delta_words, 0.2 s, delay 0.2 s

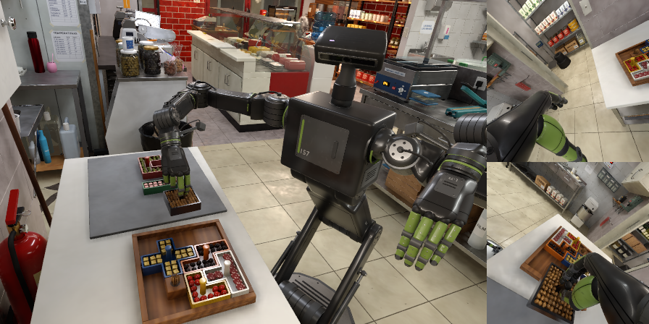R -151 545 827, 1 100 -1, 39 -1 -92, 5, tips 14 33 124, 24 53 125, 6 54 126, -10 43 56, -22 42 51. L 343 380 456, 0 100 0, 70 0 71, 96, tips 15 12 123, 21 -106 124, 4 -106 125, -13 -107 122, -28 -104 102. Base. Camera 684, 3 46 89, 100 -7 0

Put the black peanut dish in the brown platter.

R right 72 down 11 near 57 tipnear 1 cw 3 tipright 1 close 5t501511497i498494498m501495497r500500500l501499501 L right 0 B500500500
